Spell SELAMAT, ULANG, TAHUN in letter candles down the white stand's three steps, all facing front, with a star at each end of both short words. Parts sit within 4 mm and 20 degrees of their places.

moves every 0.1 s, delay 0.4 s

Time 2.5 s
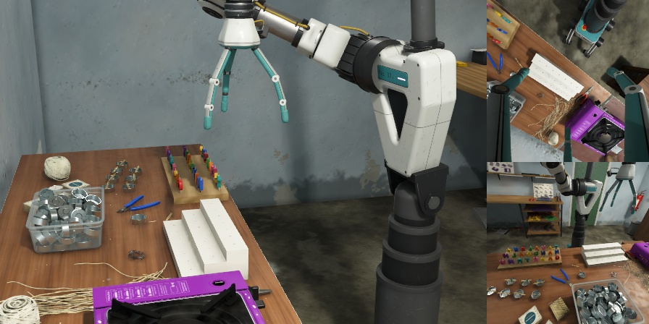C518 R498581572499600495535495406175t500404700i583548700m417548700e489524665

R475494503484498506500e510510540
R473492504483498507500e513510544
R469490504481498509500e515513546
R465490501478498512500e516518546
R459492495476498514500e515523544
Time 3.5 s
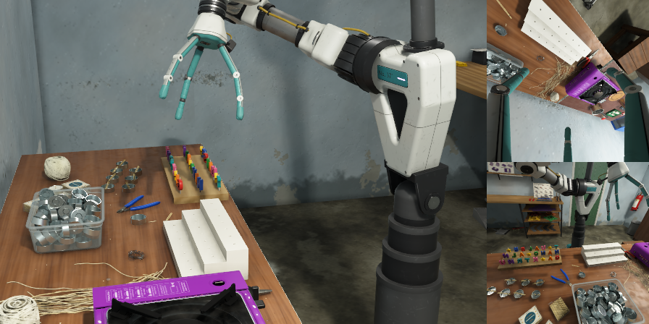C518 R472576569480583448544460420175t500404700i583548700m417548700e498533696

R495513467481492512500e496531505
R505514465481490510500e494533501
R515510465480489508500e494533499
R520498469478489506500e497531503
R518474483475491505500e504529511
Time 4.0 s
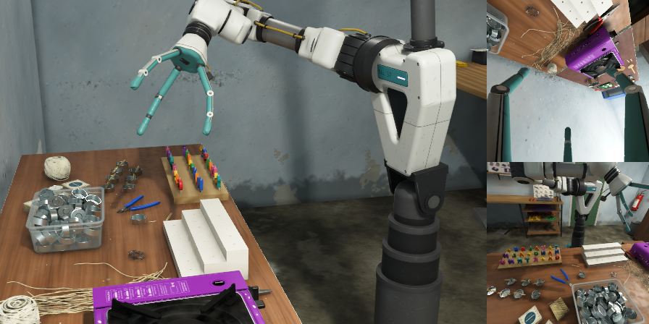C518 R460578556470559425557448436175t500404700i583548700m417548700e496545700

R515442505472492507500e516524526
R515417530471492511500e530517542
R520408551473490515500e542512552
R530416562479488518500e549510554
R540436567487487519500e554511553
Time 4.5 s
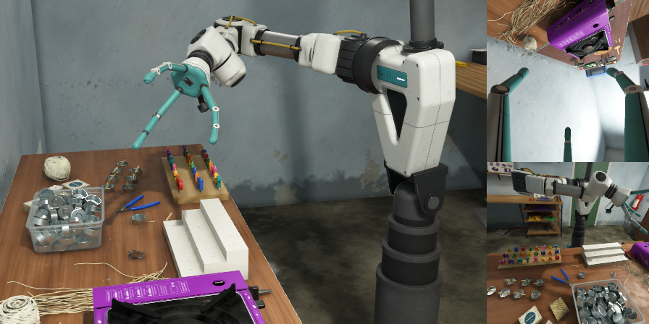C518 R465571544477528407570438464175t500404700i583548700m417548700e496557702

R546461566496488519500e559509550
R548484564504489518500e561509545
R546506561512491516500e562507540
R538526558519495514500
R528543558525499511500
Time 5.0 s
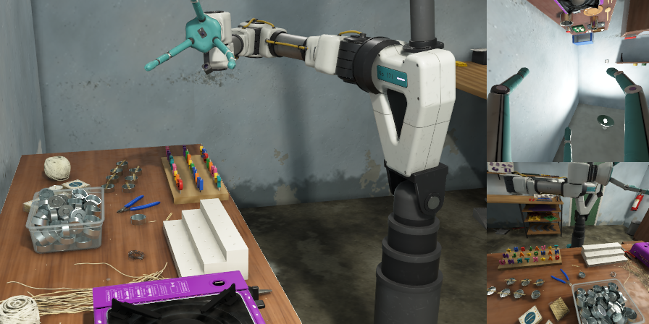C518 R479538569489497401587450492175t500404700i583548700m417548700e516560723

R519554561530504508500
R509560565533509505500
R500563570534513502500
R494563575534517499500
R490558581533521498500e557499510
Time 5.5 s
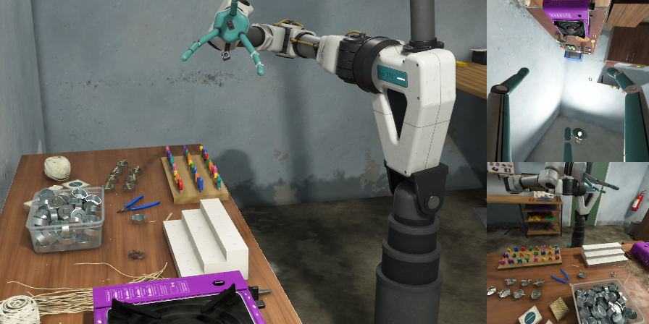C518 R493548592494517402594469489175t500404700i583548700m417548700e537562736

R490552585532524497500e553499506
R491543587530526497500e550500504
R493535587527527496500e545499501
R497526583524526497500e543500500
R501519577520525497500e540499498
